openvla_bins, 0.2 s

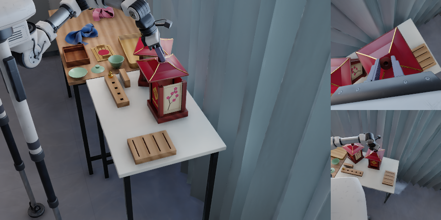R -13 -224 1508, 39 70 59, 5 63 -78, 29. Camera 1090, 1 -77 -63

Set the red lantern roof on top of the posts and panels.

143 129 141 129 124 125 0
